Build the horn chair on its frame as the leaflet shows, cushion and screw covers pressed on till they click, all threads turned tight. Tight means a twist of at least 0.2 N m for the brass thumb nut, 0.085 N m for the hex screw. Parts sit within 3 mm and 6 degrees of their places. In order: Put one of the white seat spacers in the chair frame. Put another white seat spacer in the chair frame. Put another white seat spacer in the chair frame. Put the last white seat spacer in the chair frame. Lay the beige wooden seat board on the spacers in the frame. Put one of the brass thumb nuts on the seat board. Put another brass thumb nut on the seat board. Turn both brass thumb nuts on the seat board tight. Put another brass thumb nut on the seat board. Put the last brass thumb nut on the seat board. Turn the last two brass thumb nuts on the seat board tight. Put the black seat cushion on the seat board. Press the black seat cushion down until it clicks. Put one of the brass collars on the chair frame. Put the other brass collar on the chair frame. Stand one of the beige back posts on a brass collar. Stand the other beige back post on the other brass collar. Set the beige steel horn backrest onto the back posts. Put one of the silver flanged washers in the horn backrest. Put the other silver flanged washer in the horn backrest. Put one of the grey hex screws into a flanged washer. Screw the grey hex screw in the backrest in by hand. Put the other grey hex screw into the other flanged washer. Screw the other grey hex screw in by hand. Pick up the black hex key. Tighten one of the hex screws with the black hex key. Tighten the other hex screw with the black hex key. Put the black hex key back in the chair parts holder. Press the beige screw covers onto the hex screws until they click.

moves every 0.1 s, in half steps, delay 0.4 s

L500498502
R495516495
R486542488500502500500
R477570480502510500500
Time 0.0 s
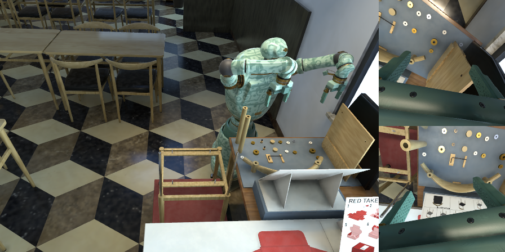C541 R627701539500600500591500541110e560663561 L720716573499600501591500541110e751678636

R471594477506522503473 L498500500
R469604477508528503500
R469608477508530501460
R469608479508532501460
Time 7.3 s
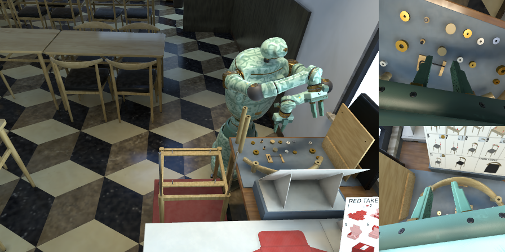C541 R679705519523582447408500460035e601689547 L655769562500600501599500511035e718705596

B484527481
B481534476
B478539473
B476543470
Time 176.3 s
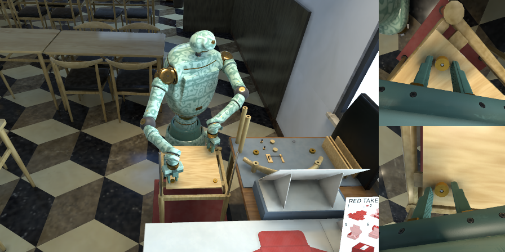C541 R494811492500600500582500557035e453756553 L552812558500600500571500429034e598730608

R500498502500392500500 L500498502500392500500
R500498502500394500500 L500498500500392500500
R500500502500408500500 L500500502500392502500
R500500500500482500500 L500498500498392502500
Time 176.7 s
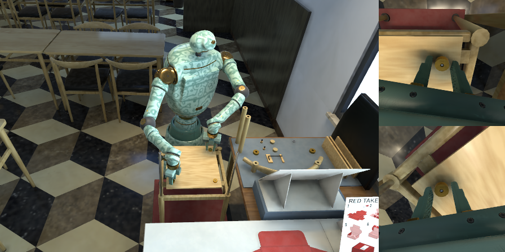C541 R494811492500600500516500599035e453755552 L552812558500600500600500504034e597727606

R500498500500562500465 L500498502500392500500e500496500
R500498500500602500500 L498498502500392500500
R500498502500608500500 L500500500500406500500
R500498502498608500500 L500498500498482500500
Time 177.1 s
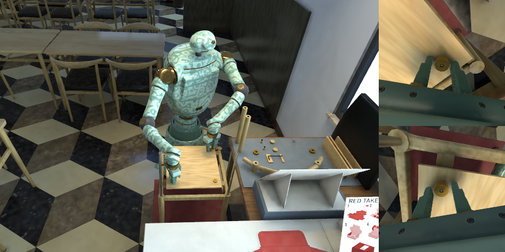C541 R494811492500600500450500587035e453755552 L552812558500600500566500575034e596724605

R500498502498606500500e503508505 L502498502500564500466
R500498502500606500500 L502498502500602500500
R500498502500608500500 L500500500500610500500
R500498502498608500500 L500500502500610500500
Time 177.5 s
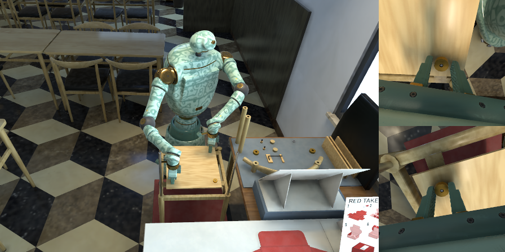C541 R494811492500600500521500598025e453755552 L552812558500600500503500600034e595723605

R500498502498608498500 L500500502500608500500e503512505
R500498502500608498500 L500500502500608498500
R500498502500606498500 L500500502500608498500
R500498502500606498500 L500498502500608500500
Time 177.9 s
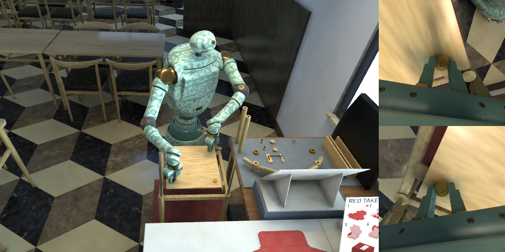C541 R494811492500600500585500553025e454756553 L552812558500600500570500572024e597727607

R500498502500608498500 L500498502500610500500
R500498502500608498500 L500498502500608498500
R500498502498608500500 L500498502500608498500
R500498502498606500500 L498498502500610498500
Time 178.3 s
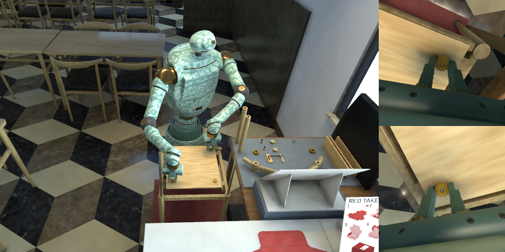C541 R494811492500600500597500475025e454757553 L552812558500600500600500499024e598730608

R500498502498592500500 L498498502500610498500e500506502
R500498502498518500500 L498498502500608500500
R502498502500438498510 L498498502500608500500
R502498502500400500500e500502502 L498498502500608498500
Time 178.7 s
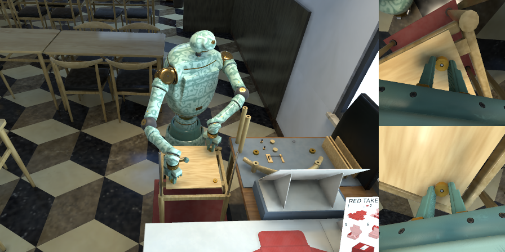C541 R494811492500600500549500413025e455757553 L552812558500600500567500426023e598734609

R500498502500392500500 L498498502500608500500
R498498502500392500500 L498498502500608500500
R498498500500400500500 L498498502500600500500
R500498500500438500500 L498498502500564500500
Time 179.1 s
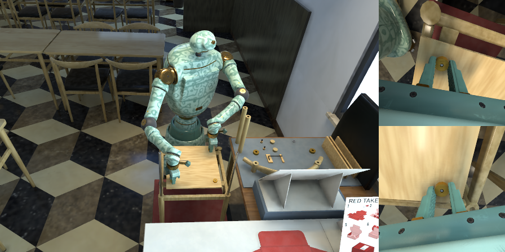C541 R494811492500600500553500415035e455758553 L552812558500600500492500400023e599736610

hold
R500500502500498500500
hold
R500498502500492500500 L500498502500508500500
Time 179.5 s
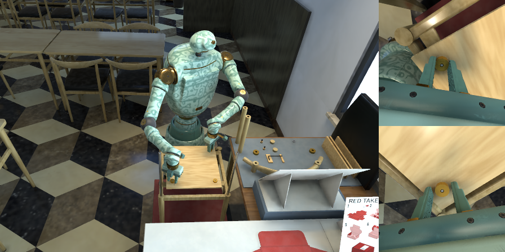C541 R494811492500600500597500474035e454757553 L552812558500600500426500433023e599738611

R500498502500456500500 L500498502500546500500e498496498
R500498500500416500500 L500498502500584498500
R500498500500396500500 L500498502500604498500
R500498502500394500500 L500498502500608498500
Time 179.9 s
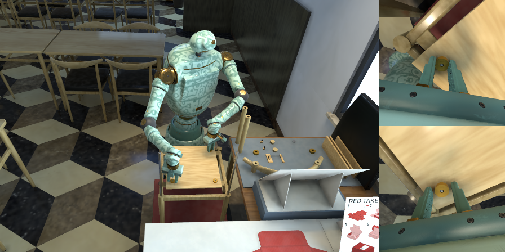C541 R494812492500600500598500478035e454757553 L552812558500600500423500436023e599738611

R500498502500392500500 L500498502500608498500
R498498500500392502500 L500498502500610498500
R498498500500392502500 L500498502500610498500
R500498502500394500500e500502502 L500498502500594498500
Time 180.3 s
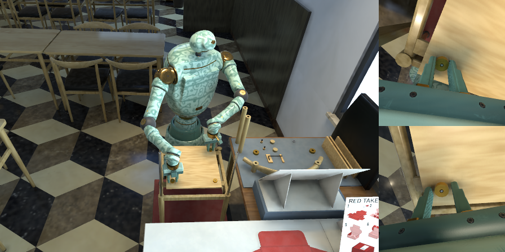C541 R494812492500600500592500539035e454756552 L552812558500600500400500494023e598739611

R500498502500394500500 L500498502500518498500
R500498502500394500500 L500498502500436500511e501490494
R500498500500392500500 L500498502500398500500
R500498500500406500500 L500498502500390500500
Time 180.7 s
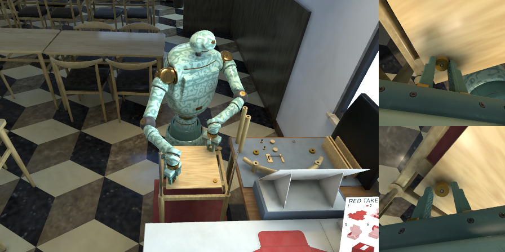C541 R494812492500600500535500594035e453756552 L552812558500600500427500568023e598741612

R500498500500482500500 L500498500500390500500
R500500502500564500465 L500500500500390500500
R500500502500602500500 L500500502500390500500
R500500502500608500500 L500498502500392500500e503486496
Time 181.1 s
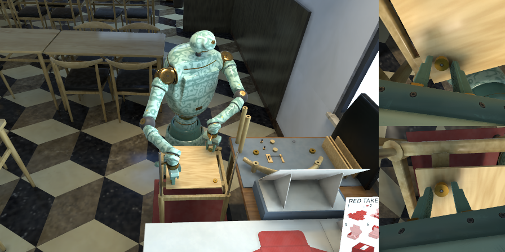C541 R494811492500600500458500591035e453755552 L552812558500600500405500530034e598740611

R500500502498608500500 L500498502500392500500
R500500502498606500500 L500498500500392500500
R500500502500606500500 L500498500500392500500
R500500502500608498500 L500498502498392500500
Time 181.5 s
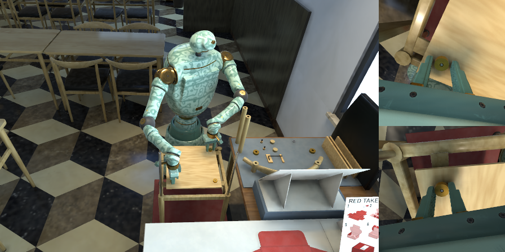C541 R494811492500600500501500600025e453755552 L552812558500600500413500450034e598738610

R500500502500606498500e505508505 L500500502498392500500e501486496
R500500502500606500500 L500500500500390502500
R500500502500608500500 L500498500500392502500
R500500502500608498500 L500498502500392500500
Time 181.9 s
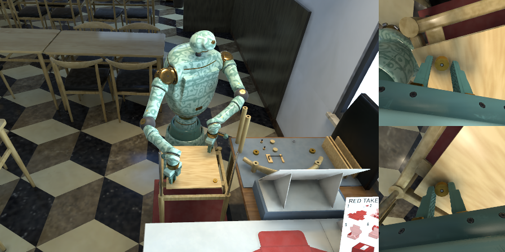C541 R494811492500600500573500569025e453756552 L552812558500600500477500403034e598736610

R500500502500606498500 L500498502500392500500
R500500502500608500500 L500498500500390502500e499482494
R500500502498608500500 L500500502500392502500
R500500502498606498500 L500498502500392500500
